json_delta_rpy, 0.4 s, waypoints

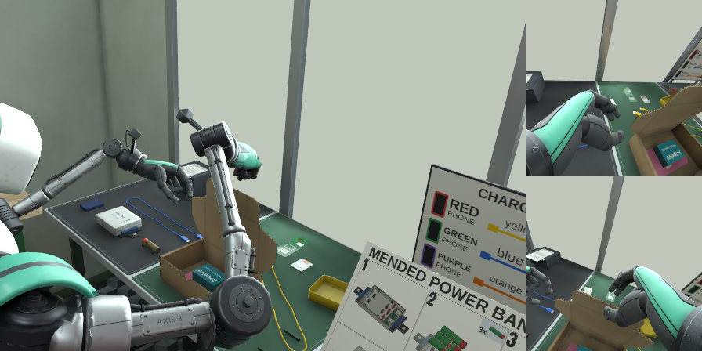R 604 0 279, 18 39 -90, 98 1 20, 29, tips 15 25 124, 23 69 125, 7 69 125, -10 40 67, -21 39 60. L 610 202 151, -1 -77 -64, -100 0 1, 25, tips 15 -27 125, 24 -67 125, 6 -67 126, -10 -40 66, -21 -39 60. Base. Camera -108 -773 751, 67 63 -40, 70 -71 5

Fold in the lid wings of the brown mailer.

{"right": {"position": {"x": 2.7, "y": 0.0, "z": -0.4}, "rotation": {"roll": 0.2, "pitch": -0.4, "yaw": -0.2}, "grip": 0.23, "thumb": {"thumb_x": 0.1, "thumb_y": 5.8, "thumb_z": -0.9}, "index": {"index_x": 0.0, "index_y": -3.0, "index_z": -0.2}, "middle": {"middle_x": 0.0, "middle_y": -2.9, "middle_z": -0.2}, "ring": {"ring_x": 0.0, "ring_y": 0.0, "ring_z": -1.2}, "little": {"little_x": 0.9, "little_y": 0.0, "little_z": -0.2}}, "left": {"position": {"x": -0.4, "y": -0.1, "z": 0.3}, "thumb": {"thumb_x": -0.2, "thumb_y": 0.0, "thumb_z": -0.1}, "index": {"index_x": 0.0, "index_y": 0.1, "index_z": 0.0}, "middle": {"middle_x": 0.0, "middle_y": 0.5, "middle_z": -0.5}, "ring": {"ring_x": 0.0, "ring_y": 0.0, "ring_z": 0.1}, "little": {"little_x": 0.2, "little_y": 0.0, "little_z": -0.5}}}
